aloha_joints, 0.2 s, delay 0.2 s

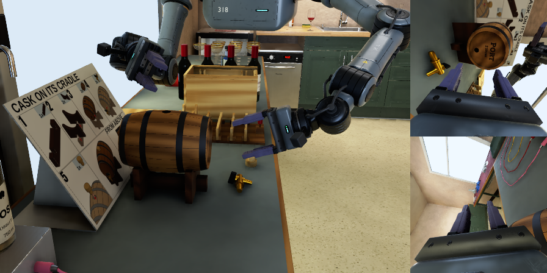R joints 28 0 -2 88 -42 -27 -98, 707 -50 293, 77 62 -13, 19 -42 -89, 40. L joints 64 40 -85 66 -32 47 -57, 597 119 132, 7 -94 -35, -11 -35 93, 70. Torso joints 491. Base. Camera 1430 290 464, -89 -28 -36, -30 95 0
[1.109, 0.700, -1.476, 1.153, -0.551, 0.821, -0.992, 0.74, 0.497, 0.004, -0.042, 1.529, -0.736, -0.474, -1.709, 0.42, 0.491, 0.000, 0.000, 0.000]

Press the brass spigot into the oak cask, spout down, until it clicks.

[1.108, 0.697, -1.474, 1.152, -0.550, 0.820, -0.991, 0.74, 0.499, 0.008, -0.039, 1.529, -0.741, -0.473, -1.706, 0.42, 0.491, -0.007, 0.036, 0.065]
